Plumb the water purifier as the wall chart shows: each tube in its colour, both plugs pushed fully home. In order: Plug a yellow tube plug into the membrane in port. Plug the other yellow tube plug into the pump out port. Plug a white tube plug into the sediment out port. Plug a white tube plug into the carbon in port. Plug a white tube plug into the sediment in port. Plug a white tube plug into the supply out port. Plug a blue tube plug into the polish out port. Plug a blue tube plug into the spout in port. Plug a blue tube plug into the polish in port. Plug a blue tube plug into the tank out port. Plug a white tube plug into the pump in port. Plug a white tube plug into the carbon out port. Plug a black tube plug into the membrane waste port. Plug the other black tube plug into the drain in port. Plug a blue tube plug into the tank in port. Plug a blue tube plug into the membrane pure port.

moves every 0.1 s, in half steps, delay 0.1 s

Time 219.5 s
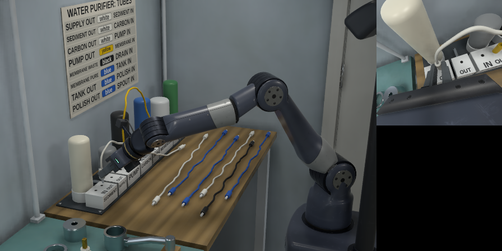C520 R434663585431567529541503591014e554601590

R500500503
hold
R503498503500500500500
hold
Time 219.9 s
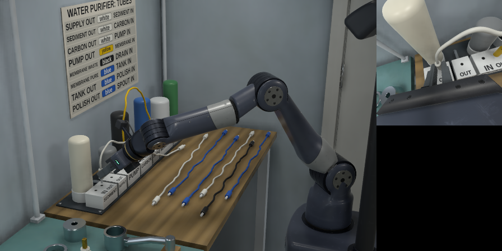C520 R433664585429564529538501592014e554601590

hold
R501498501
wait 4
R501502501501500501500
R499506501
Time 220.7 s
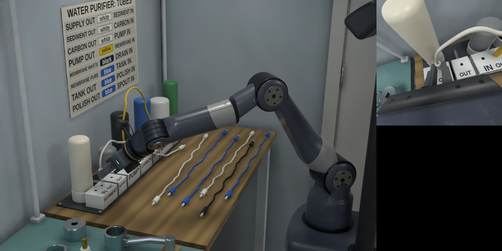C520 R433664586429564529538500592014e554601590

R500508500
R501508501
R501506501
R501506501
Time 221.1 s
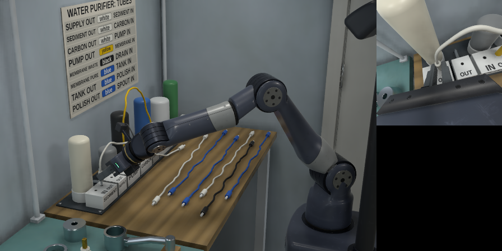C520 R433666586429564529538500592014e553602589

R503508500
R503510500
R501510501
R501506501
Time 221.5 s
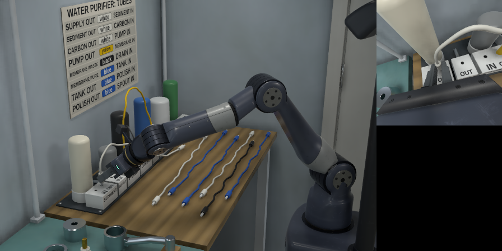C520 R433667586429563530538500592014e553602589

hold
hold
R501514501
R501522501
R501526501
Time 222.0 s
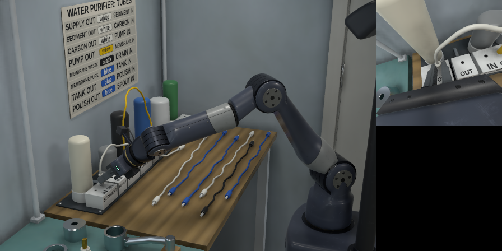C520 R433668586428563530538500592014e552603589

R499530501
R499530501
R500518503
R501508501
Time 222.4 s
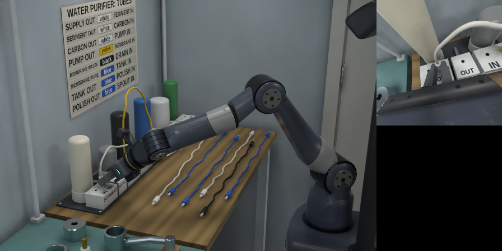C520 R433670586428562530538500592014e552603589

R501496501
R501494501
hold
hold
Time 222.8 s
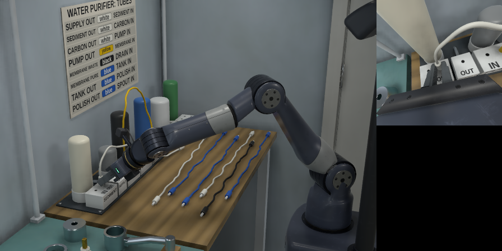C520 R433670586429564529538500592014e552603589

R503494500499500501512
hold
hold
R501500501
